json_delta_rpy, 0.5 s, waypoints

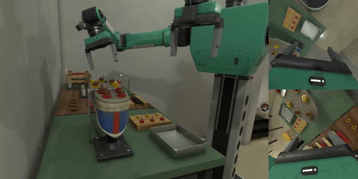R 586 -323 240, -5 35 -94, 46 -82 -33, 110. L 551 66 293, 0 0 -100, 0 100 0, 110. Camera 1001 299 286, -68 -70 -21, -72 69 4

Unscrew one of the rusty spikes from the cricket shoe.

{"right": {"position": {"x": 57.8, "y": 63.4, "z": 28.2}, "rotation": {"roll": -20.0, "pitch": -2.9, "yaw": -24.6}}, "left": {"position": {"x": -0.1, "y": 0.2, "z": 0.3}, "rotation": {"roll": -0.1, "pitch": -0.1, "yaw": 0.0}}}
